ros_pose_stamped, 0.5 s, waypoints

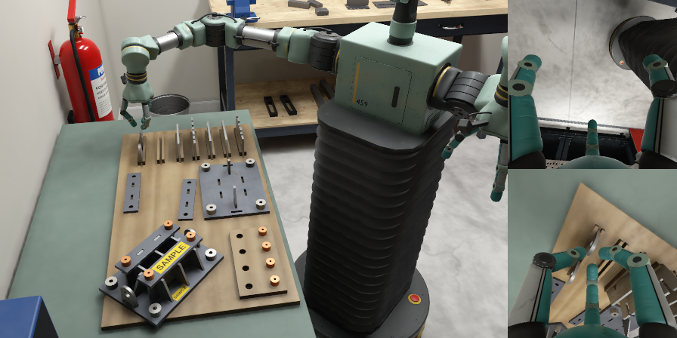R 438 -642 949, 6 -5 -100, -76 64 -8, 22, tips 0 -19 146, 16 10 146, -17 9 147. L 333 359 1187, 0 0 -100, 0 -100 0, 142, tips 0 82 147, 71 -41 147, -71 -41 147. Base. Camera 1208 510 1753, -61 -53 -60, -65 76 -1
right_pose: {position: {x: 0.4382, y: -0.6415, z: 0.9493}, orientation: {x: -0.420, y: 0.907, z: -0.036, w: 0.017}}
right_gripper: {position: 0.0217}
right_thumb: {thumb_x: 0.0000, thumb_y: -0.0188, thumb_z: 0.1464}
right_index: {index_x: 0.0158, index_y: 0.0098, index_z: 0.1461}
right_middle: {middle_x: -0.0167, middle_y: 0.0094, middle_z: 0.1466}
left_pose: {position: {x: 0.3333, y: 0.3592, z: 1.1867}, orientation: {x: -1.000, y: 0.000, z: 0.001, w: 0.001}}
left_gripper: {position: 0.1421}
left_thumb: {thumb_x: 0.0000, thumb_y: 0.0820, thumb_z: 0.1466}
left_index: {index_x: 0.0711, index_y: -0.0411, index_z: 0.1465}
left_middle: {middle_x: -0.0711, middle_y: -0.0410, middle_z: 0.1465}
base: {forward: 0.0000, left: 0.0000, turn_left: 0.000}

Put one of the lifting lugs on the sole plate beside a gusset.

right_pose: {position: {x: 0.4380, y: -0.6417, z: 0.9207}, orientation: {x: -0.420, y: 0.907, z: -0.035, w: 0.017}}
right_gripper: {position: 0.0214}
right_thumb: {thumb_x: 0.0000, thumb_y: -0.0188, thumb_z: 0.1462}
right_index: {index_x: 0.0160, index_y: 0.0098, index_z: 0.1460}
right_middle: {middle_x: -0.0163, middle_y: 0.0095, middle_z: 0.1467}
left_pose: {position: {x: 0.3333, y: 0.3593, z: 1.1866}, orientation: {x: -1.000, y: 0.000, z: 0.000, w: 0.000}}
